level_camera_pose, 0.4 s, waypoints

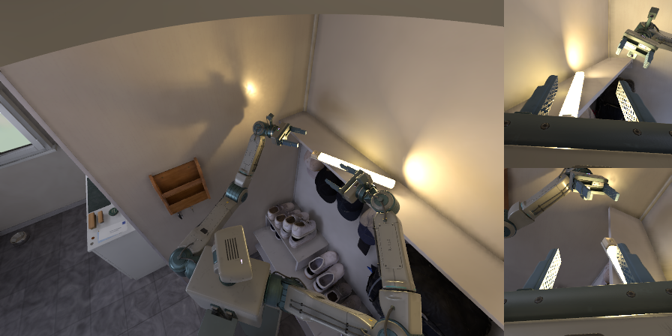R 285 682 582, -47 25 84, 72 -44 54, 72. L 176 680 804, 82 -11 -56, -54 14 -83, 75. Camera 2445, -4 73 68, 100 6 0
R571671395453525584572456554072 L544670451582489444446514417075

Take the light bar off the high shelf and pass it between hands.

R571671396 L554687457584527452450500413075
